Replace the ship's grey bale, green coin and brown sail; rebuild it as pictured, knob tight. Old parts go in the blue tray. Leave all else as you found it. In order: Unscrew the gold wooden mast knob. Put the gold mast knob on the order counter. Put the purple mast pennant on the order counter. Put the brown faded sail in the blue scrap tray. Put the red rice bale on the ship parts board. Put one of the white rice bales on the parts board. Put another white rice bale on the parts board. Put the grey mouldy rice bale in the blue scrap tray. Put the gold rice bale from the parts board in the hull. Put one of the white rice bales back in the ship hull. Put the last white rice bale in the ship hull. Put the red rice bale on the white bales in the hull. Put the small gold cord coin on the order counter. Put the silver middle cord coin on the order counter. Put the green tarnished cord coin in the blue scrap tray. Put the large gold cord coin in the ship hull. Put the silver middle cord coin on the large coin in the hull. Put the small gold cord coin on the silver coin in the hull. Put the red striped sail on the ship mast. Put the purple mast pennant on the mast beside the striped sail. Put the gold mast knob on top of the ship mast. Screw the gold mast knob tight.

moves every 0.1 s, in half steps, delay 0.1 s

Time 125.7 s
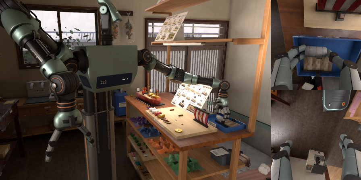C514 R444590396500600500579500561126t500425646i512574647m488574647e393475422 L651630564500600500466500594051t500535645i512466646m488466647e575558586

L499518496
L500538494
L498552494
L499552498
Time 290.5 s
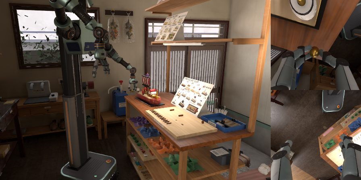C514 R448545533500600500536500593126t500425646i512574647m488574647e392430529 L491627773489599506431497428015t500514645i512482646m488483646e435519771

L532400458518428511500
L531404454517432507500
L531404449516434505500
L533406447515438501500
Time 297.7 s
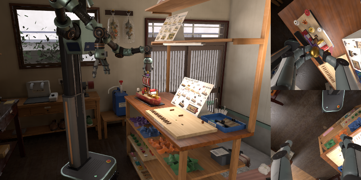C514 R448545533500600500536500593126t500425646i512574647m488574647e392430529 L532572731500600500597500475017t500516646i512482646m488483646e459522760

Lt500503500i500496500m500496500
Lt500508500i500493500m500493500
Lt500510500i500492501m500492501
Lt500507500i500496501m500495501
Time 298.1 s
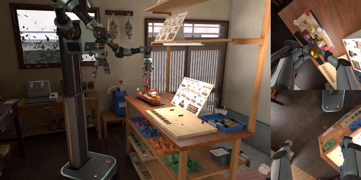C514 R448545533500600500536500593126t500425646i512574647m488574647e392430529 L532573731499600500597501476030t500523646i512475646m488477646e459522760

Lt500504500
hold
L497498499500488500500
L498498501500458500500
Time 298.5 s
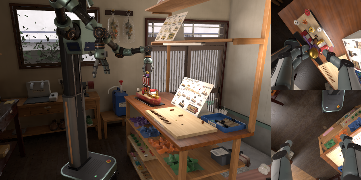C514 R448545533500600500536500593126t500425646i512574647m488574647e392430529 L532572731499600500598501479036t500527646i512474647m488474647e459522760

L497498503500428500500
L497496505499404498500
L495498504499390498500
L495498504500386500500
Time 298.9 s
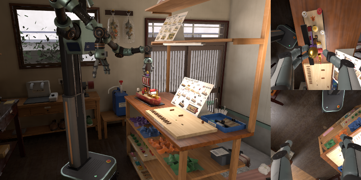C514 R448545533500600500536500593126t500425646i512574647m488574647e392430529 L532572732500600500591500542036t500527646i512474647m488474647e458521761

L495498504500384500500
L497496503500382500500
L494498502500384500500
L494498502500382500500
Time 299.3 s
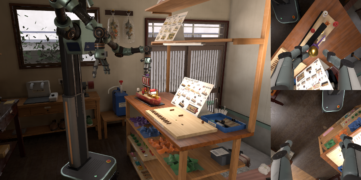C514 R448545533500600500536500593126t500425646i512574647m488574647e392430529 L532572732500600500529500596036t500527646i512474647m488474647e458521762

L494498500500386500500
L494498500498384501500
L494498500498382501500
L494498500500384500500
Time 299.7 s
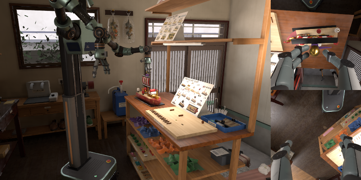C514 R448545533500600500536500593126t500425646i512574647m488574647e392430529 L531572732500600500449500586036t500527646i512474647m488474647e457520762

L493498498500384500500
L495498497500384500500
L497498497500384500500
L497498497500382500500
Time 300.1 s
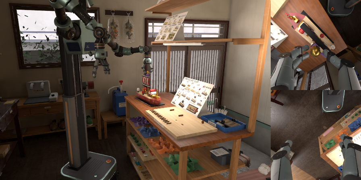C514 R448545533500600500536500593126t500425646i512574647m488574647e392430529 L531572732500600500402500519036t500527646i512474647m488474647e457520762

L497498497500382500500
L497498497500384500500
L497498499500386500500
L499498498500384500500
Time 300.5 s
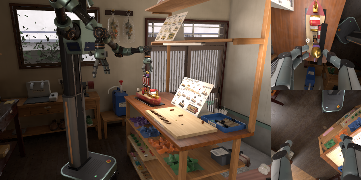C514 R448545533500600500536500593126t500425646i512574647m488574647e392430529 L531572731500600500421500439036t500527646i512474647m488474647e458521762

L499498498500386500500
L500498500500384500500
L500498500500390500500
L500498500500404500500
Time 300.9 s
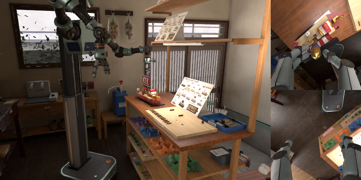C514 R448545533500600500536500593126t500425646i512574647m488574647e392430529 L531572731499600500491500400036t500527646i512474647m488474647e458522761

L498498501500424500500
L498498501500460500500
hold
hold
